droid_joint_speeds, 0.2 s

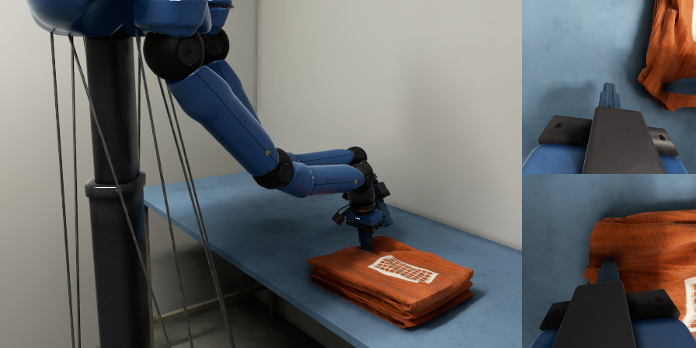R joints -42 37 46 1 -70 -3, 533 194 841, 17 16 -97, 70 -71 0, 0. L joints 25 20 72 36 -81 -73, 610 320 874, 43 -44 -79, -72 -70 0, 0. Torso joints 734. Base. Camera 299 -1233 1435, -5 96 -26, 100 5 1

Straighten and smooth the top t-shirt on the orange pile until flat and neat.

[0.01, -0.02, 0.05, 0.00, -0.02, -0.01, 1.00, 0.00, 0.00, 0.01, 0.00, 0.00, 0.00, 1.00, 0.000, 0.000, 0.000, 0.00]
